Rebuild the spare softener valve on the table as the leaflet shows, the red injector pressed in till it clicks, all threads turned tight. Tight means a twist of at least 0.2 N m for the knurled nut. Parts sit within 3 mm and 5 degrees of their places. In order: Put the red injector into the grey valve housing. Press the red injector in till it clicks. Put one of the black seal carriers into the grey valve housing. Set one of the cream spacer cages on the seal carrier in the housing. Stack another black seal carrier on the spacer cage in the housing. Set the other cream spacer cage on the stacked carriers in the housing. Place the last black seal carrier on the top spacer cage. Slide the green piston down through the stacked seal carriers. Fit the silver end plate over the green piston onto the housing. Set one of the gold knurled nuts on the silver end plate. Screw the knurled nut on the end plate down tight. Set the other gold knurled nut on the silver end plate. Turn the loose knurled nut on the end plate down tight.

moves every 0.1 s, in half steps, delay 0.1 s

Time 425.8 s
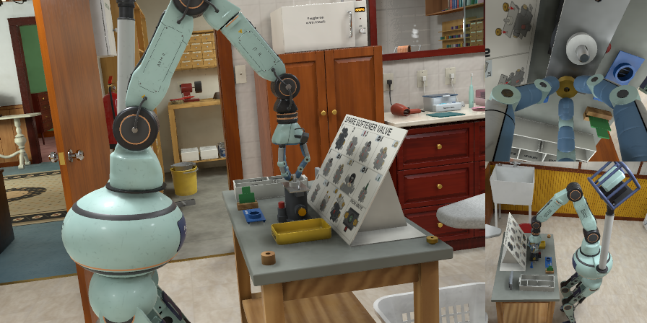C511 R524581601500600500401500510019t500483647i516509647m485509647e466455594

R500500500500588500500
R500504500501606502500
R500504500501608502500t500502499i493497497m505497498
R500504500498610501500t500503499i491497496m506496497
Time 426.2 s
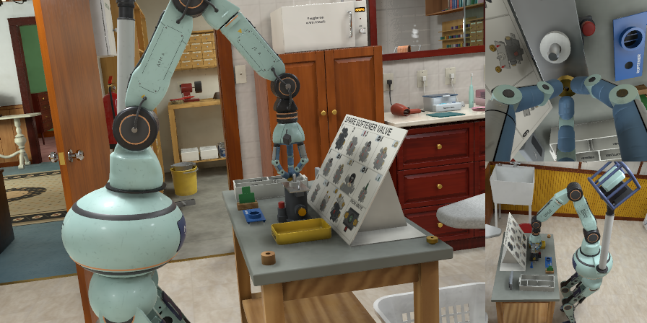C511 R524581601500600501427499568012t500487645i514506645m488507645e466455594

R500504500498610501500
R500504500500612500500t500505498i489496495m508495496
R500504500500612500500i488495494m509494495
R500504500501612502500t500506497i487495493m510494494
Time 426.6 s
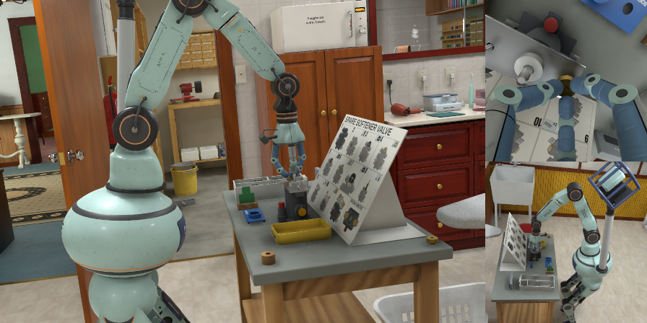C511 R524581601500600500500500600012t500487645i514506645m488507645e466455594

R500504500501612502500t500507497i486494493m511493494
R500504500498612501500t500508496i485493492m512493493
R500504500498610501500t500509495i484493491m513492492
R500504500500612500500i483492490m514492491
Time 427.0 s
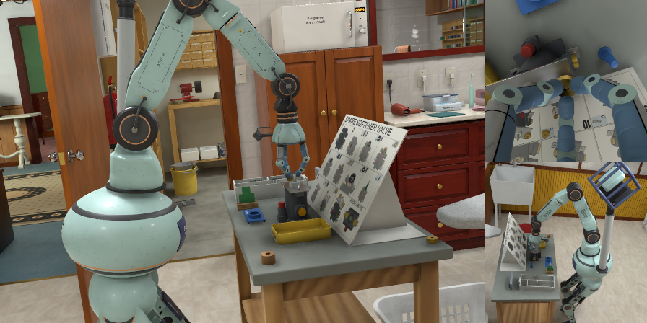C511 R524581601500600500575500567012t500487645i514506646m488507645e466455594

R500504500500614500500t500511495i482492490m515491491
R500504500500614500500t500511494i481491489m516491490
R500504500501610502500t500512493i480491488m517490489
R500504500501610502500
